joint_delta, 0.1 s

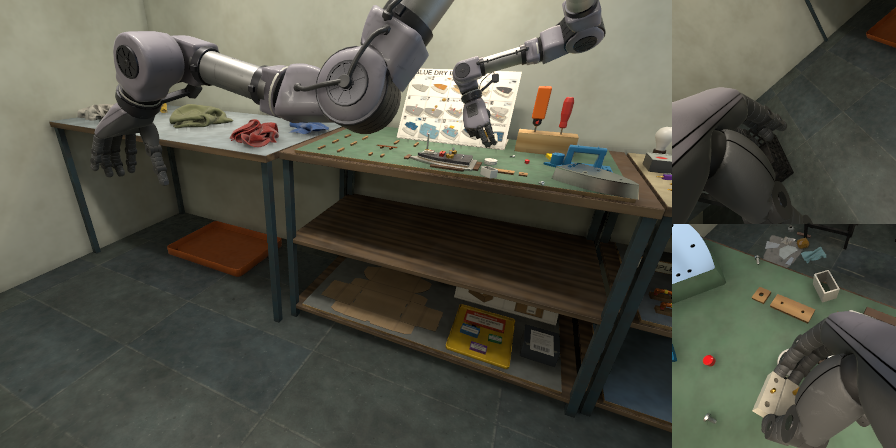R joints -26 55 104 63 -97 -80, 162 -537 867, -37 -50 -78, -26 86 -43, 35, tips 14 22 124, 23 72 126, 5 72 125, -12 42 55, -28 40 51. L joints 21 21 80 22 -65 -4, 592 425 925, 0 0 -100, -100 0 0, 96, tips 15 12 123, 26 -105 124, 5 -106 125, -16 -106 122, -40 -102 103. Torso joints 551. Base. Camera -62 798 1141, 48 -77 -43, -85 -53 1

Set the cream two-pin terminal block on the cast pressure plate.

R515454524411471692485t503520495i499489498m500491497r500501500l500501500 L500501500501500500500 B500500500
